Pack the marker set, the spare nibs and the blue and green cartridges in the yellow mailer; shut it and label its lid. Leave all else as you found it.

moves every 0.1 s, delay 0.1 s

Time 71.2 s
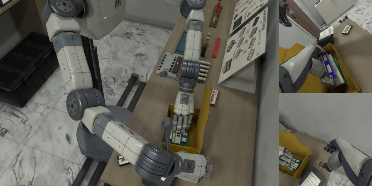C548 R539683345511585552598500478049t515515624i521579625m504579625r488580622l473582609e455660381 L539721411500600500522500598096t515516622i521398625m504400626r487401621l473404607e558646510

L500532499
L500532498
L500527499e490513494
L499518500
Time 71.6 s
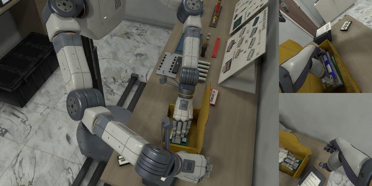C548 R539683345511585552598500478049t515515624i521579625m504579625r488580622l473582609e455660381 L539733410499600500522500598096t515516622i520398625m504400626r487401621l473404607e553653508

L500509500
hold
hold
hold
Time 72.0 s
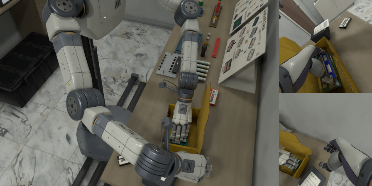C548 R539683345511585552598500478049t515515624i521579625m504579625r488580622l473582609e455660381 L539736410500600500522500598096t515516622i520398625m504400626r487400621l473404607e552654507

R492507505497505502500t500494500i500506500m500506500r500505500l500505500 L501500500t499486504i500504501m500501500
R482515511495511504500t500486500i500514500m500514500r500514500l500513498 L500499500t500495502i500501501r500501500
R469524519492518507500r500513500 Lt500501500i500499500m500499500r500499500
R462527524491523509500 L500497500t500505498i500497499m500497500r500497500l500497499
